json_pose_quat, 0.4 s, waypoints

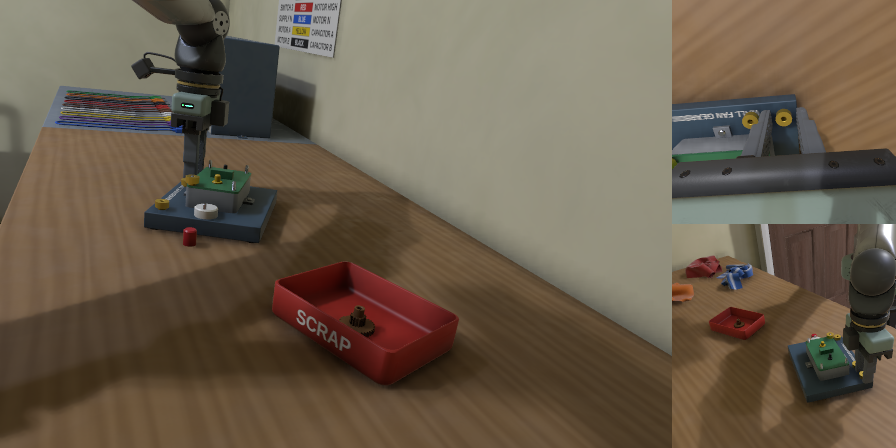R 593 436 41, 0 0 -100, 41 91 0, 27. Camera 449 -385 256, 42 85 -32, 91 -40 14
{"arm": {"position": [0.593, 0.436, 0.041], "rotation": [0.000, -0.208, -0.978, 0.001], "gripper": 0.027}}

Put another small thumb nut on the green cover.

{"arm": {"position": [0.593, 0.436, 0.039]}}
